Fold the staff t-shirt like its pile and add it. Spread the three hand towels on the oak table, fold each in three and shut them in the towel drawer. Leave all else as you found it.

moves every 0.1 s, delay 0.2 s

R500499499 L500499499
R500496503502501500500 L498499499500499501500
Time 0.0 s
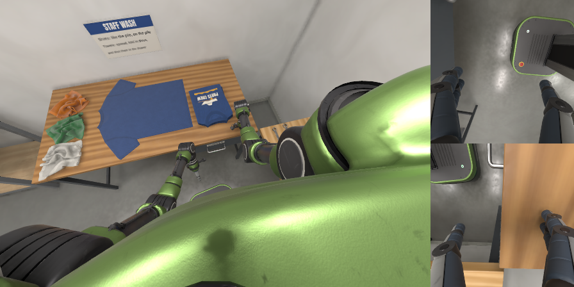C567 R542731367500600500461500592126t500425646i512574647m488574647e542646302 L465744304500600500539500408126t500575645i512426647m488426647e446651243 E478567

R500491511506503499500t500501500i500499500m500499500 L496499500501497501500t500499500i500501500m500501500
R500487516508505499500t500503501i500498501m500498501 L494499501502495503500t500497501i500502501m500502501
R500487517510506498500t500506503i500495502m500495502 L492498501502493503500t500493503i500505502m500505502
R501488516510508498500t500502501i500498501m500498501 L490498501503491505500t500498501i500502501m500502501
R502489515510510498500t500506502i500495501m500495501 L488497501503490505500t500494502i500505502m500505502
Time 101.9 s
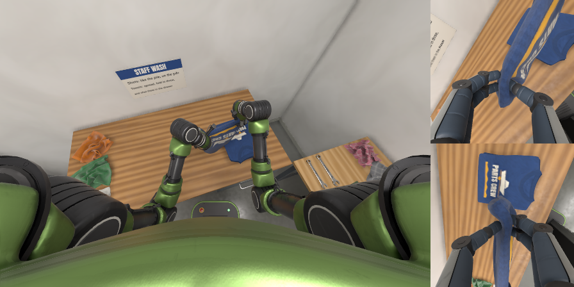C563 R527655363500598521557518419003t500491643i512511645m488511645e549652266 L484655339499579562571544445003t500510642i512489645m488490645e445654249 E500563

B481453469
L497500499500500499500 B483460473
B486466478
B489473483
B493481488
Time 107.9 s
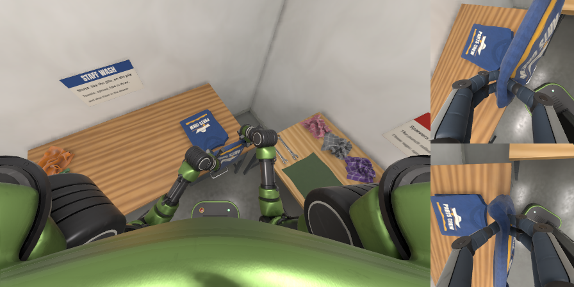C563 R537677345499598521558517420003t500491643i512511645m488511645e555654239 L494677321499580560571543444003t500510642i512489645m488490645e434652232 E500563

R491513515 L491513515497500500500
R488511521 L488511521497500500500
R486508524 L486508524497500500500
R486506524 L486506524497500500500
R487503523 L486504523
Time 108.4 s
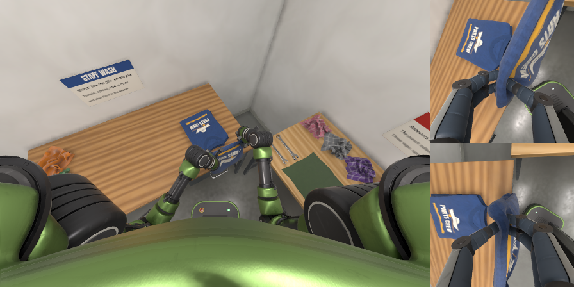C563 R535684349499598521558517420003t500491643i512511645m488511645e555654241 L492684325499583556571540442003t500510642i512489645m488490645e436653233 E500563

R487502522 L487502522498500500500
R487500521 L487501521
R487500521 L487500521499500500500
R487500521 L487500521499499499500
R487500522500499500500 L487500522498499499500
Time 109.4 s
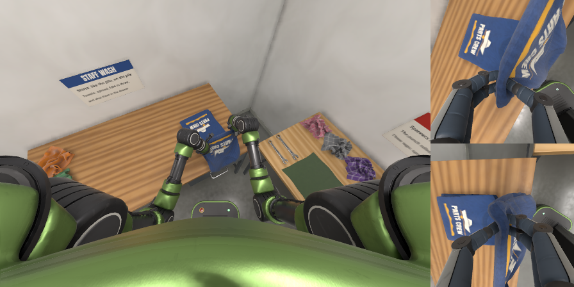C563 R524686368499598520559517421003t500491643i512511645m488511645e551653260 L481686344499586552572536441003t500510642i512489645m488490645e444654246 E500563

R488500522501499499500 L487500522
R488500522 L487500522
R487501521501499500500 L488501522
R487501521 L488501521
R488501520502500500500 L488501520
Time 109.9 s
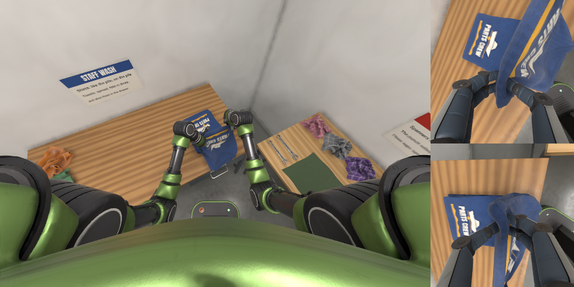C563 R518687378500598521560517422003t500491643i512511645m488511645e549651270 L476687353499586550573535441003t500510642i512489645m488490644e446653254 E500563

R489501519 L488501519500500500500
R490501518 L489501518
R490501517 L490501517500499500500
R491501516501499500500 L490501516
R491501515 L491501515
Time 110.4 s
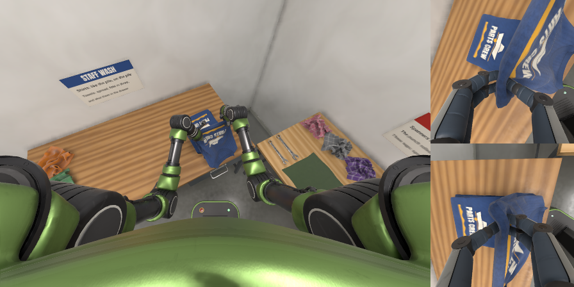C563 R513688387500597522560518422003t500491643i512511645m488511645e546648277 L471688362499587550573535441003t500510642i512489645m488490645e446652261 E500563

R492501513 L492501513
R493500512501500500500 L493501512
R494500510 L493500511
R495500509502500500500 L494500509500500499500
R495500508 L495500508
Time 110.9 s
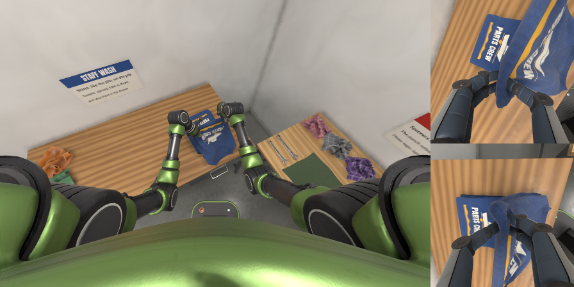C563 R510689392500597523561518423003t500491643i512511645m488511645e544646283 L467689368499587550573535442003t500510642i512489645m488490645e446651266 E500563

R496501507 L496500507
R497500506 L497500505
L498500503
L499499501
hold
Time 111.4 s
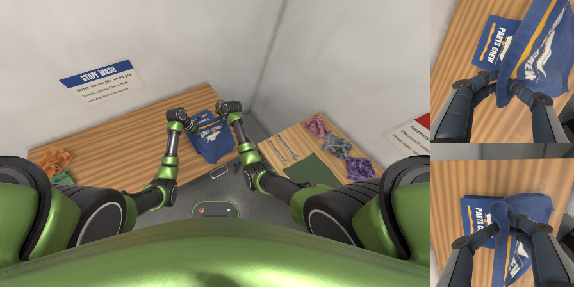C563 R508689397500597524561519423003t500491643i512511645m488511645e542644286 L465689372499587550574534442003t500510642i512489645m488490645e446650270 E500563

hold
hold
R500499499
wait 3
R500499498
R501499497 L501499497 B501500500
R501499496 B502501500
R502499496 L501499496 B503501500
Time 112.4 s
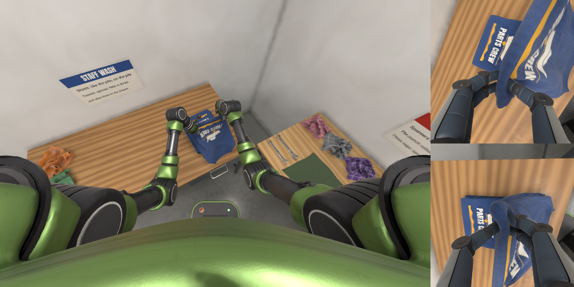C563 R507689397500597524561519423003t500491643i512511645m488511645e542644287 L464689373499587550574534442003t500510642i512489645m488490645e446650270 E500563

R502499496 L501499495 B503501500
R502499494 L502500493 B504502500
R503499492 L503499492 B506502500
R503499491 L503499491 B507502500
R504500490 L503499490 B507502500
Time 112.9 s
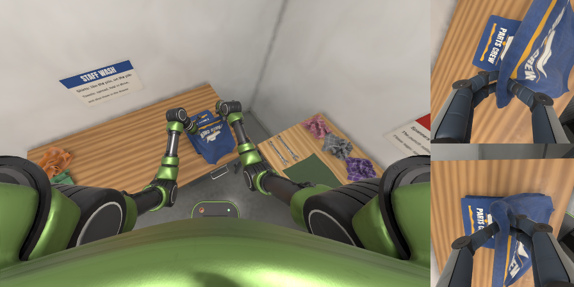C563 R508689396500597524561520423003t500491643i512511645m488511645e543644286 L465689372499587550574534442003t500510642i512489645m488490645e446651269 E500563

R504500490 L504500489 B507503500
R504499488 L504499488 B509504500
R505498487 L504499487 B510504500
R505499486 L504499486 B510504500
R505499486 L505499485 B510504500
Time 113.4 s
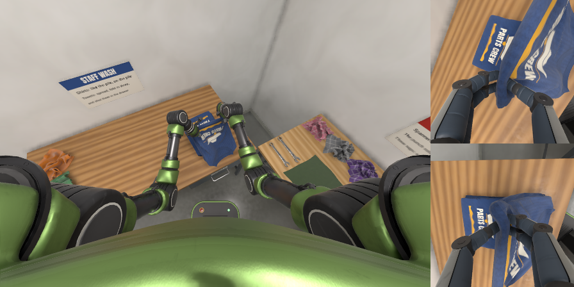C563 R509689392500597525561520423003t500491643i512511645m488511645e544646282 L466689368499587550574534442003t500510642i512489645m488490645e446652266 E500563

R506500484 L506499484 B512504500
R507499483 L507500483 B513504500
R507500483 L507499483 B513505500
R507500482 L507500482 B513505500
R507499481 L506499481 B514505500
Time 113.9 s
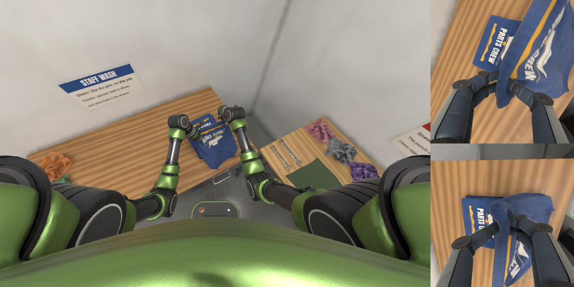C563 R511689387500597525561520423003t500491643i512511645m488511645e546649277 L469689362499587550574534442003t500510642i512489645m488490645e446653261 E500563

R507499480 L506499480 B514505500
R508499480 L507499480 B514506500
R507499479 L508499479 B515506500
R507499479 L508499479 B516506500
R507499479 L508499479 B516506501
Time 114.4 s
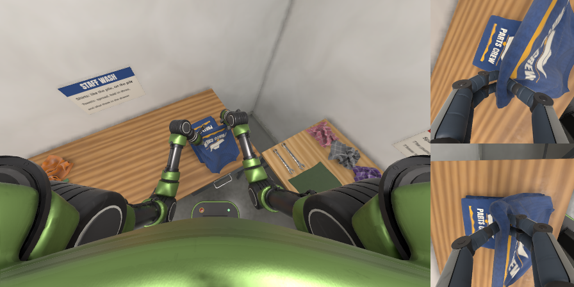C563 R514689379500597525561520423003t500491643i512511645m488511645e548651269 L472689355499587550574534442003t500510642i512489645m488490645e445653254 E500563

R508500479 L507500479 B516506501
R508499478 L508499478 B516506500
R508500477 L508500477 B516506499
R509499477 L508499478 B516506500
R509499478 L508500477 B516506500
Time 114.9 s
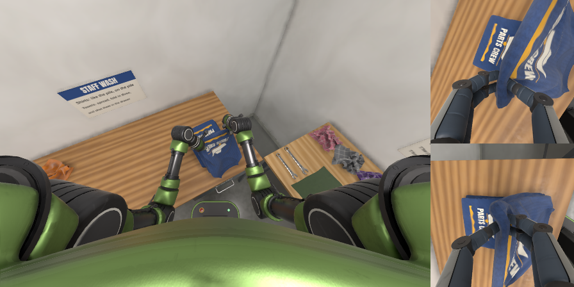C563 R518689371500597525561520423003t500491643i512511645m488511645e550653261 L475689347499587550574534442003t500510642i512489645m488490645e444654247 E500563

R508499478 L508499478 B516506500
R508500478 L508500478 B516506500
R508500478 L508499478 B516506500
R508500479 L507499478 B516506500
R508499479 L508499479 B516506500
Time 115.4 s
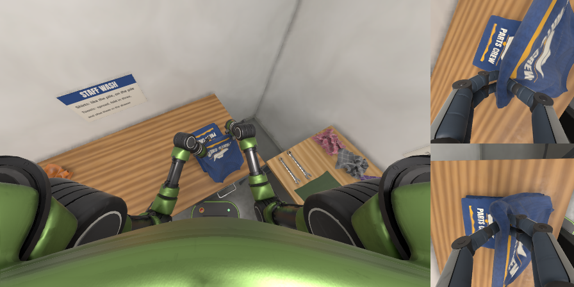C563 R521689362500597525561520423003t500491643i512511645m488511645e553654252 L478689338499587550574534442003t500510642i512489645m488490645e442654240 E500563

R508499479 L507499479 B516505500
R508499479 L507499479 B515505500
R508499480 L507499480 B514505500
R507500480 L507500480 B514506500
R506499481 L507499480 B514505500
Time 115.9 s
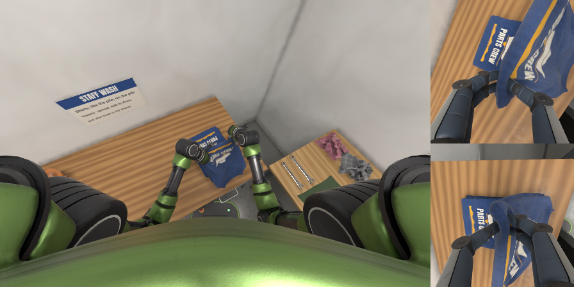C563 R525689354500597525561520423003t500491643i512511645m488511645e555654244 L482689330499587550574534442003t500510642i512489645m488490645e439653233 E500563

R506500482 L506500481 B513505501
R506499483 L506499483 B512505501
R507499483 L506499483 B512505500
R506499484 L506499484 B512504499
R506499485 L505500485 B511504500
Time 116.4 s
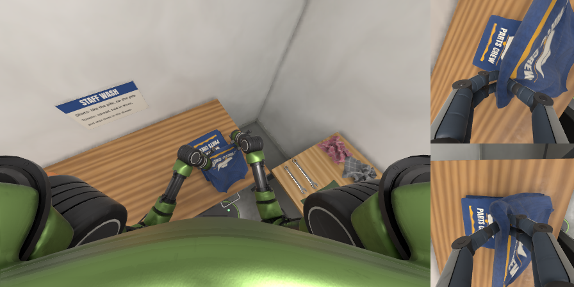C563 R527689347500597525561520423003t500491643i512511645m488511645e556653236 L485689322499587550574534442003t500510642i512489645m488490645e436652228 E500563

R505500486 L505500486 B509503500
R505500486 L504499487 B509503500
R504499487 L504499487 B508503500
R504499489 L504499488 B508503500
R503499491 L503499490 B507503500
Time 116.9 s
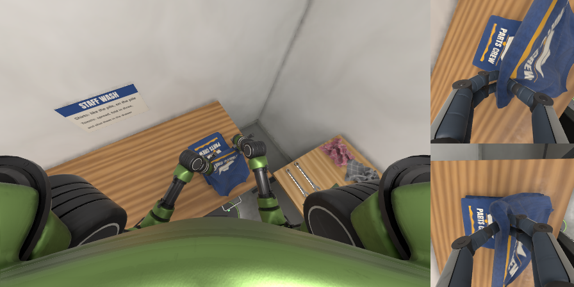C563 R530689341500597524561520423003t500491643i512511645m488511645e558652230 L487689317499587550574534442003t500510642i512489645m488490645e432651225 E500563

R503499491 L503499491 B506502500
R503500492 L502500492 B504502500
R502500493 L502500493 B504501500
R502499494 L502499493 B503501500
R501499496 B502501500
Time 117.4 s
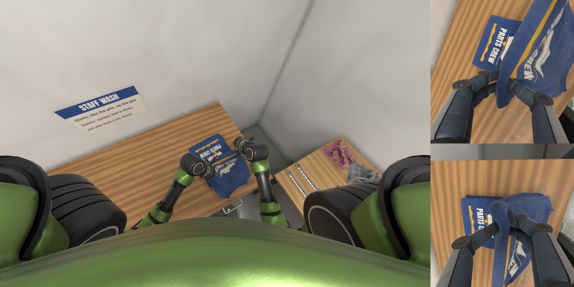C563 R531689337500597524561519423003t500491643i512511645m488511645e558652226 L488689313499587550574534442003t500510642i512489645m488490645e430650224 E500563

R501499497 L501499497
hold
hold
hold
hold
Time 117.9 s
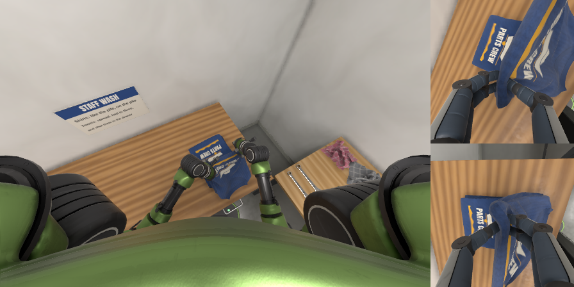C563 R532689336500597524561520423003t500491643i512511645m488511645e558651225 L489689312499587550574534442003t500510642i512489645m488490645e429650224 E500563

hold
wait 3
R498499501 L498500501
R496500503 L496500503
R493500506 L493500506
R491500508499500500500 L491500508
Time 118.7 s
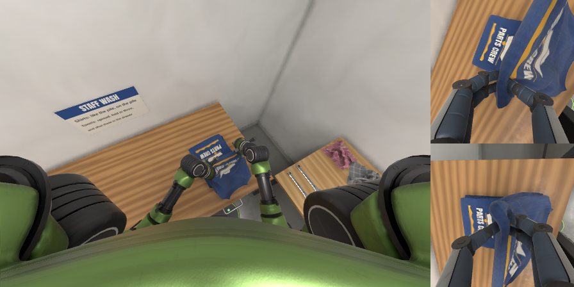C563 R531689336500597524561520423003t500491643i512511645m488511645e558651225 L489689312499587550574534442003t500510642i512489645m488490645e429650224 E500563

R489501511 L489501510499500500500
R488502512 L488502511
R486503514499500500500 L486503514499500500500
R485503515499500500500 L485503515499500500500
R485505516 L484504517
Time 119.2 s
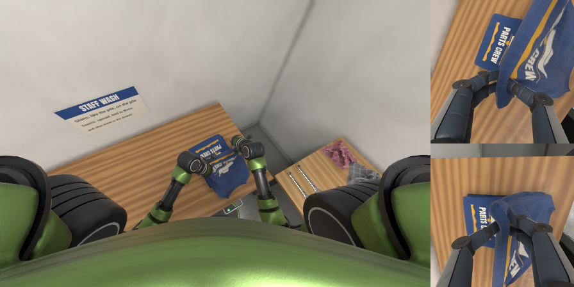C563 R527690340500597523561519423003t500491643i512511645m488511645e558652230 L485690316499587549574534441003t500510642i512489645m488490645e432651224 E500563

R484506517499500500500 L484505518499500500500
R485506519498500500500 L484507519
R486507519 L485507519498500501500
R487508519498500501500 L487508519498500501500
R488510518498500501500 L488510519497500501500
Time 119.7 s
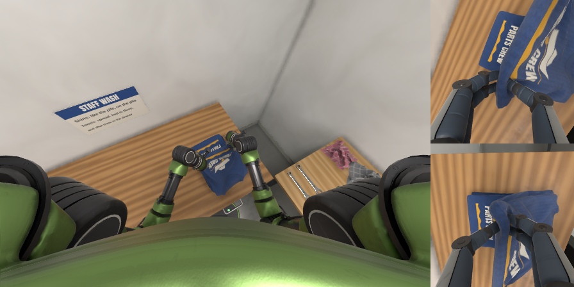C563 R521692347500598522561517423003t500491643i512511645m488511645e556654239 L479692323500588548574533441003t500510642i512489645m488490645e437652226 E500563

R488512518 L488511519497500501500
R489514518498499500500 L488513519497500501500
R489516518498499500500 L488514519497500501500
R489517517498499500500 L488516519497500501500
R490518516498500500500 L489517518497500501500
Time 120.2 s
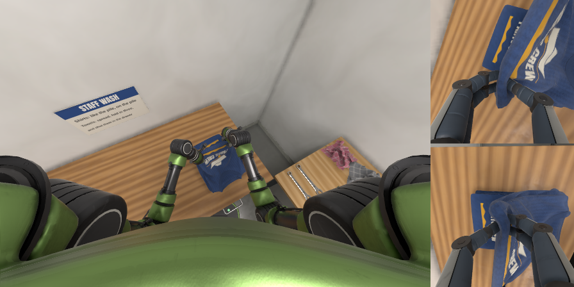C563 R516697355500598518561515422003t500491643i512511645m488511645e553654249 L473697332498590544573531439003t500510642i512489645m488490645e441653234 E500563

R490519516498500501500 L489518517497500501500
R491519516498500501500 L490518517497500501500
R491519516498499500500 L490519517497499501500
R491518516498499500500 L491518516497499501500
R491519515 L491519515497499501500
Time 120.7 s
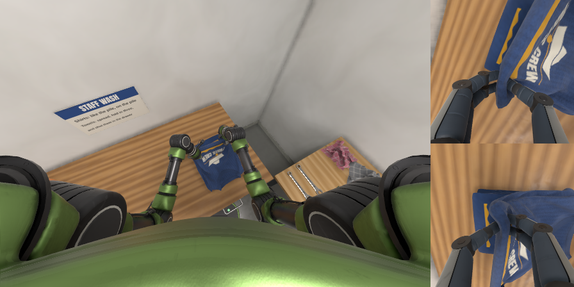C563 R511705362499599515562512422003t500491643i512511645m488511645e551653257 L468705339497592539573529438003t500510642i512489645m488490645e443654242 E500563

R492519515 L492519515497500501500
R492519515499499501500 L493519515497500501500
R493519514 L493519514497500500500
R494517513 L494518513497500500500
R495516511499500500500 L495517511
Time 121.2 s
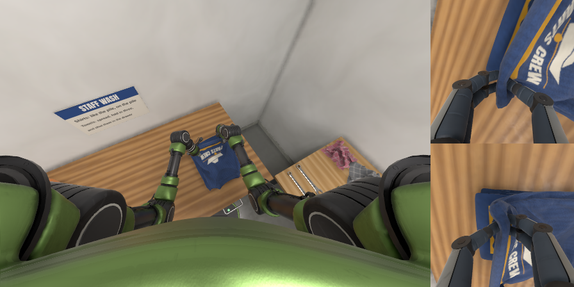C563 R508714369499599512563510423003t500491643i512511645m488511645e548652266 L465713346496594535573527437003t500510642i512489645m488490645e444654250 E500563

R496514510 L496515510498500501500
R497513509499500500500 L497513508
R497511507 L497511507499500501500
R498509506 L498510505
R498507504500499500500 L498508504499500500500
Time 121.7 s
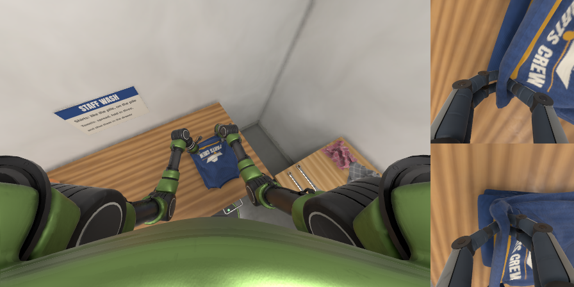C563 R506721374499599511563509423003t500491643i512511645m488511645e545650273 L463720350495595532573525436003t500510642i512489645m488490645e445653258 E500563

R499504502
hold
hold
hold
hold
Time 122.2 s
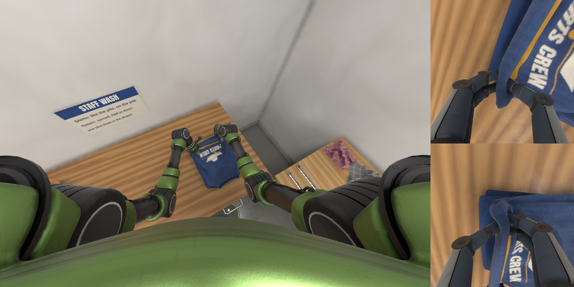C563 R505723375498599510564509423003t500491643i512511645m488511645e544648276 L462723352495595531573524436003t500509642i512489645m488490645e445653261 E500563

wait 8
R500501500 L500501500
R500504501500501500500 L500504500499501500500
R500507502 L500507501498501500500
R499509502500502500500 L500509501497501500500
R499510502 L500510501497501500500
R499511502 L500510501497501500500
R499511503500501501500 L500511501497502500500
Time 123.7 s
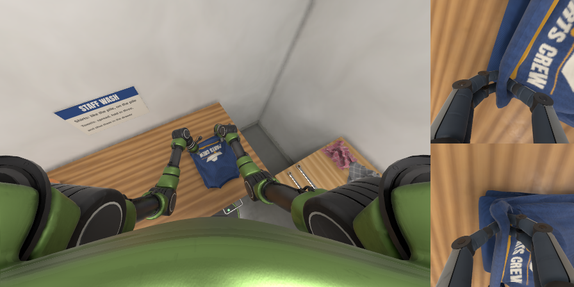C563 R505725376499599510563509423003t500491643i512511645m488511645e544648278 L462725352496596529572523435003t500509642i512489645m488490645e445652263 E500563

R499511503500502501500 L500510501
R499509502 L501509501498501500500
R500507501 L501507500498501500500
hold
Rt500516492i500486494m500485494 L500502499t500484492i500514494m500513495
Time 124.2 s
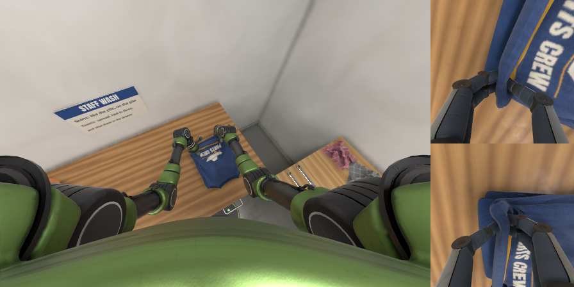C563 R504730377498599510561509421003t500491643i512511645m488511645e542647281 L462730353496597525571520433003t500509642i512489645m488490645e445651267 E500563

Rt500513494i500489496m500488495 Lt500487494i500511495m500510496
R500500499t500511495i500491496m500489496 L500500499t500488495i500510496m500509497
R500500500t500507498i500494498m500493498 Lt500492497i500507498m500506498
R499500501t500498501i500501500m500501500 L499499500t500502501i500499500m500498500
R499499501t500491502i500506501m500506501 L499499501t500508502i500494501m500493501
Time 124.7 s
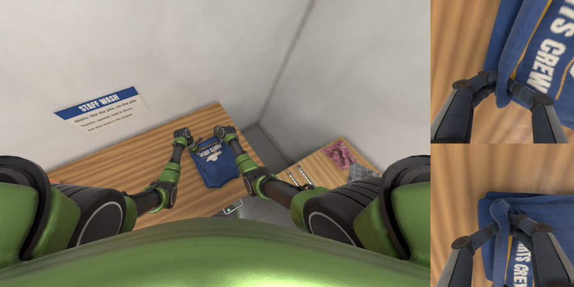C563 R504731378498599510561509421004t500491643i512512645m488511645e542646281 L462731353496597524571520432003t500510643i512489645m488489645e446651268 E500563

R498499501t500491502i500506501m500507501 L498499501t500509502i500493501m500493501
R498499501t500489501i500508501m500509501 L498499502t500511502i500491501m500491501
R498500502t500494501i500507501m500505501 L498499501t500507501i500494501m500495501
R498500502t500495500i500509501m500505500 L498499502t500505500i500495500m500495500
R498499502t500497500i500509500m500504500 L497500501t500504500i500496500m500496500
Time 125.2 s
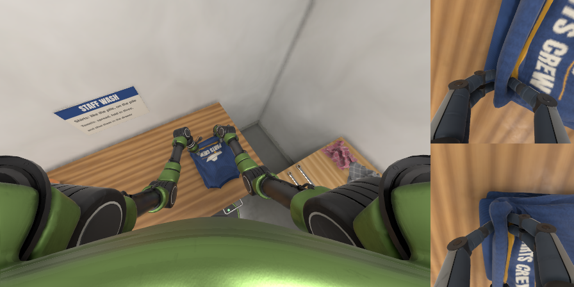C563 R503731378498599510561509421021t500480645i512518646m488518647e542646282 L461731354496597524571519432021t500519645i512482647m488481646e445651269 E500563

R498498502t500497500i500509500m500504500 L497500502t500504500i500496500m500496500
R498499502t500497500i500508500m500504500 L497500502t500504500i500496500m500496500
R499499502t500496500i500507500m500504500 L498499502t500504500i500496500m500496500
R499500502t500496500i500506500m500505500 L498499501t500504500i500496500m500496500
R498499502t500496500i500506500m500505500 L498499501t500504500i500496500m500496500
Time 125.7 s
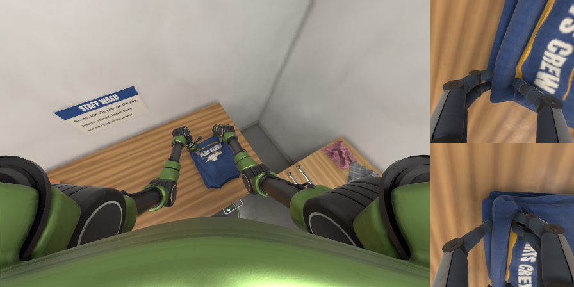C563 R503731380498599510561509421036t500474646i512529647m488525647e541645284 L460731355496597524571519432034t500526645i512475647m488475647e445651270 E500563

R498499502t500496500 L497499502t500504500i500496500m500496500
R497499505501500500500 L497499506502500501500
R496499508502500500500t500498500m500502500 L497499509503500501500t500502500i500498500m500498500
R495498511503500500500i500501500 L497498511504500501500
R495497511t500498500m500502500 L496498512504500501500t500501500i500498500m500498500
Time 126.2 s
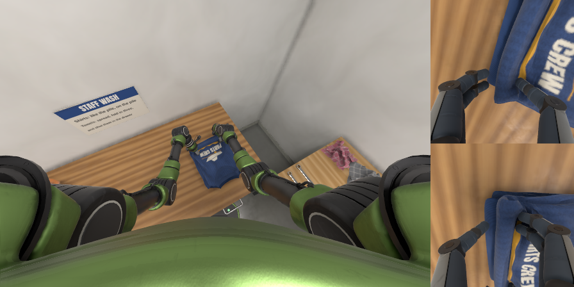C563 R502731381498599510561509421048t500468646i512535646m488531647e540644286 L459731356496597524571520432046t500532645i512469647m488469647e445650271 E500563

R495497511503500501500 L495497512504500501500t500501500
R494496511503500501500i500499500 L495497511505500500500m500499500
R494496510i500497500 L495496510505500500500
R494495510502499500500 L495496510505499500500
R494493509502498500500 L494494509504498500500
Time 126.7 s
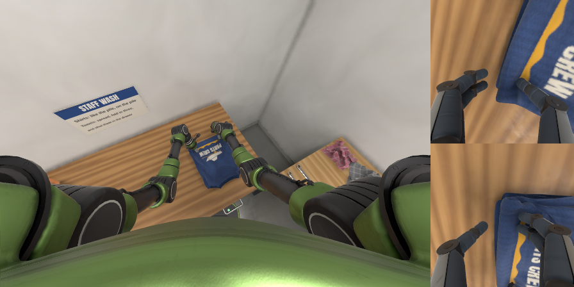C563 R499730386498599514561512422051t500466646i512536646m488533647e538641290 L457730361495595530571524433049t500534645i512467647m488467647e445650273 E500563

R494493508502498500500 L494492509504498500500
R494490508502498500500 L494490508503498500500
R494489507501498500500 L494489507503498500500
R496487503501498500500 L492483502503496498500
R497485500501497499500 L490477496503493496500
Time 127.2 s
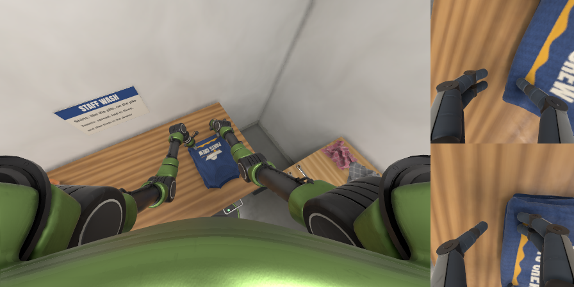C563 R497728391497599516562515423050t500466646i512534647m488533647e537639294 L455728366494593535572528436049t500534645i512467647m488467647e444650273 E500563

R498481497500496499500 L485469488504489494500
R498476496500496498500 L482464483504486492500
R499473495500495498500 L479465478502483491500
R500472494500495498500 L479470475499481491500
R502474493499495498500 L479475472496479491500
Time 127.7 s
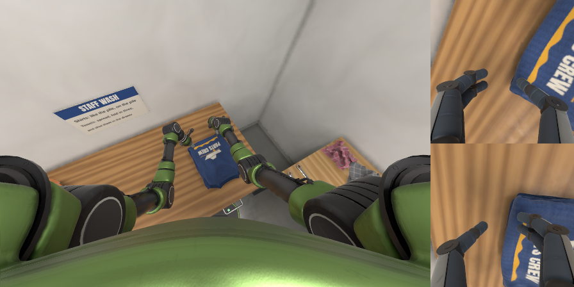C563 R495722391498599517566514426050t500466646i512533647m488533647e537640292 L450718364496592539580526446049t500534645i512467647m488467647e443652265 E500563

R505475492498495499500 L481479470495479492500
R508477489496495499500 L483482466494479492500
R512479485496495499500 L486485462494479492500
R515480482496495499500 L488488460494479492500
R516483480496496499500 L490491460495481492500
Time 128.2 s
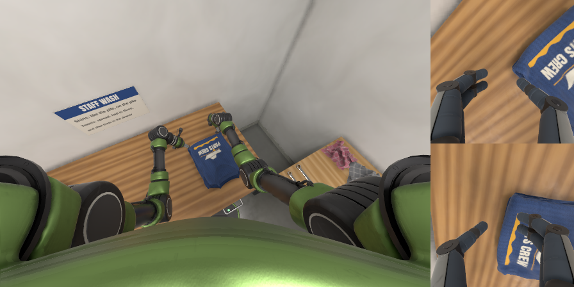C563 R496712389499599516571512430050t500466646i512533647m488533647e539643288 L442708354497594535594515468049t500534645i512467647m488467647e442654253 E500563

R515487482496496499500 L492494465496484494500
R513491486 L495496473497488495500
R508494492498498499500 L498498483
R504497496 L499499492499496499500
hold
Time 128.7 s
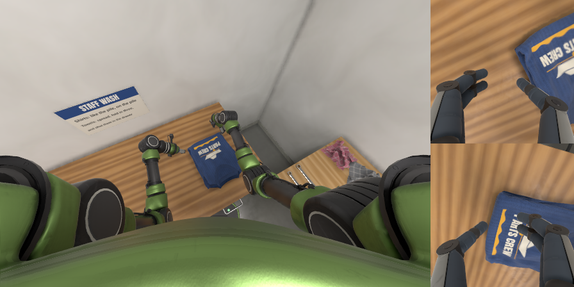C563 R502705382500600510576507435050t500466646i512533646m488533647e542646283 L437704338499596527600502496049t500534645i512467647m488467647e445654241 E500563

hold
hold
hold
R502497496 L503497500499498500500
R503495493499501501500i500499500 L505495502499495499500
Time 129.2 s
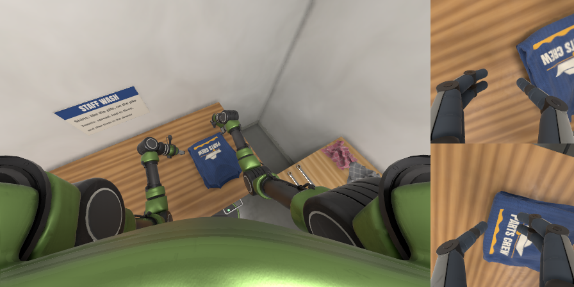C563 R503704381500600509576506435050t500466646i512533647m488533647e543646282 L437704336499597526600501499049t500534645i512467647m488467647e446654239 E500563

R504492489 L508491504498491498500
R504489486499502500500t500501500m500499500 L511489505497487498500t500499500i500501500m500501500
R505485482499502500500 L513485506496484498500
R506483479498502500500 L516483507496481498500
R507482477498503500500t500501500i500499500 L517481508496479497500
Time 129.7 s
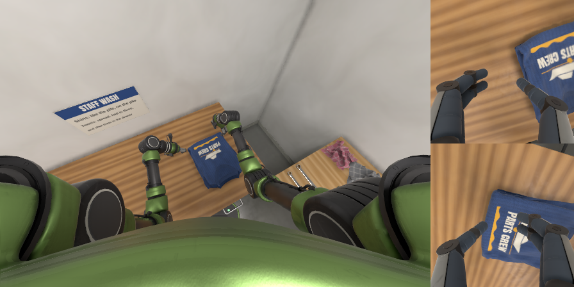C563 R504702378500600508575505434049t500466646i512533647m488533647e544647280 L439702337498597523599499510049t500533645i512467647m488468647e446654239 E500563

R507481476498503500500m500499500 L518481509495478497500i500501500
R507481476498503500500t500501500i500498500 L518481509495478497500t500499500m500501500
R507481476498502500500i500499500 L518481509495478497500
R507481476498502500500t500501500i500499500m500499500 L518481509496478496500t500496499i500504499m500503499
R507481475498502500500 L517480510496478496500t500499500i500501500m500501500
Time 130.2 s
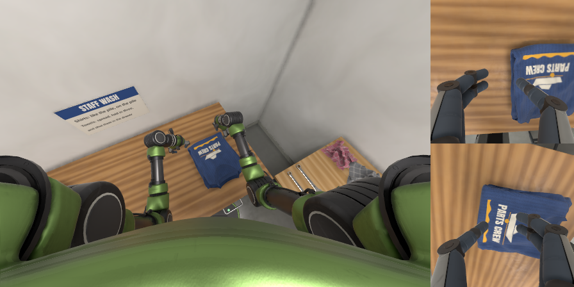C563 R506694369500600505573504431047t500467646i512531647m488532647e546650273 L446694341496599515592498540047t500533645i512468647m488468647e445654241 E500563

R507480475498503500500t500505499i500497500m500496499 L518480509495478497500t500496500i500503500m500503500
R507480475498503500500t500501500i500499500m500499500 L518480509495478497500t500500501i500501500m500500501
R507481476498503500500i500499500m500499500 L517481509495478497500i500501500
R507482477498502500500t500499500 L516482509496479497500t500501500m500500501
R506483479498502500500 L515483508496481497500m500501500
